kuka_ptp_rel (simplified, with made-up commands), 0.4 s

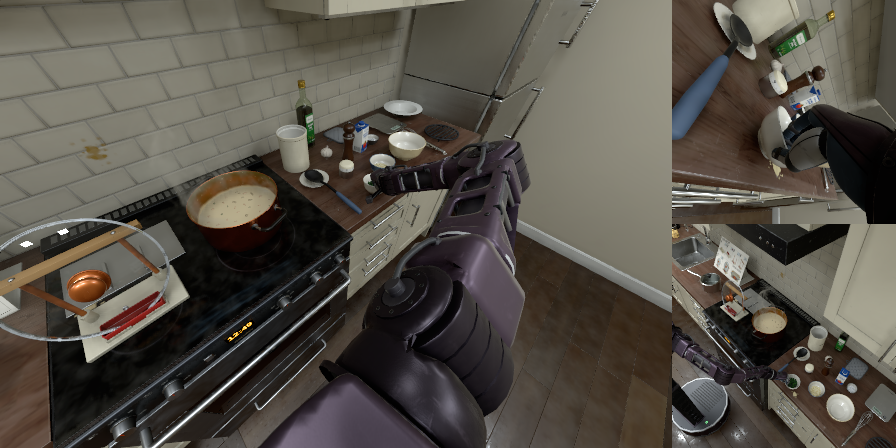R joints 39 92 -79 80 15 -28 82, 369 -668 57, 2 -41 -91, 83 -50 24, 0, tips 15 35 103, 18 46 105, 5 44 105, -11 45 102, -24 43 92. Torso joints 774. Base. Camera 99 -67 579, 41 -53 -74, -79 -61 0

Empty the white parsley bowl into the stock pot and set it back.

PTP_REL {A1 7.80, A2 8.77, A3 4.89, A4 8.59, A5 16.82, A6 -4.82, A7 -19.94}
SET_ring({ring_x 0.0, ring_y -1.0, ring_z -0.2})
